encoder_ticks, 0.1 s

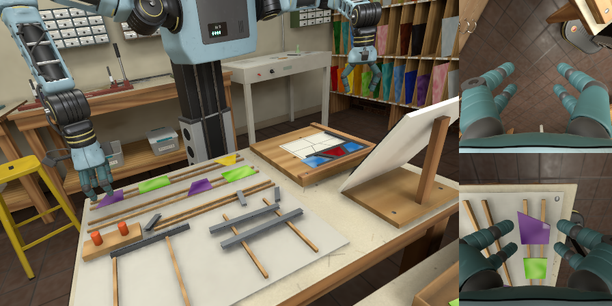R joints 15 118 -80 121 88 -24 -158, 173 -504 888, 0 0 -100, -97 25 0, 53, tips 19 -35 117, 19 35 117, -19 35 118, -19 -35 117. L joints 104 78 -121 118 -96 73 -109, 395 332 980, 0 0 -100, -86 -51 0, 58, tips 19 37 131, 19 -37 131, -19 -37 131, -19 37 131. Torso joints 797. Base. Camera 818 -554 1211, -74 52 -43, 62 77 -13
2219,3393,1137,3422,3049,1778,249,53,19,-35,117,19,35,117,-19,35,118,-19,-35,117,3232,2932,671,3391,957,2880,809,58,19,37,131,19,-37,131,-19,-37,131,-19,37,131,797,0,0,2048

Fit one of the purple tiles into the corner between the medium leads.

2218,3378,1134,3408,3055,1783,236,53,19,-35,117,19,35,118,-19,35,118,-19,-35,118,3232,2931,671,3391,957,2880,809,58,19,37,131,19,-38,131,-19,-37,131,-19,36,131,797,0,0,2048
